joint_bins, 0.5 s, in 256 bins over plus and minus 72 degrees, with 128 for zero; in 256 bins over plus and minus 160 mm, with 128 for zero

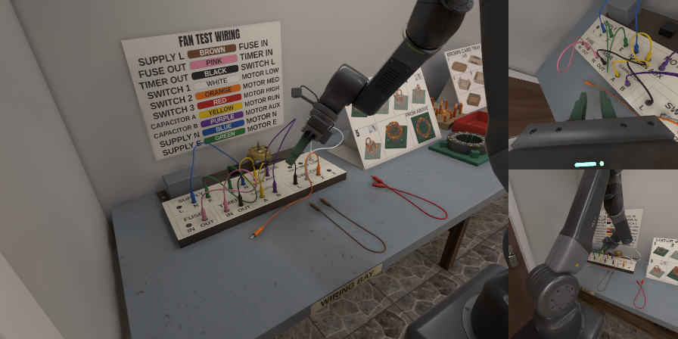R joints 14 40 97 -130 -60 -95, 564 66 990, 10 66 -75, 77 -53 -36, 24. Torso joints 480. Base. Camera 29 431 1335, 78 -38 -49, -48 -88 -9

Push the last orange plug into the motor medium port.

114 149 112 114 119 62 55 128 128 128 128
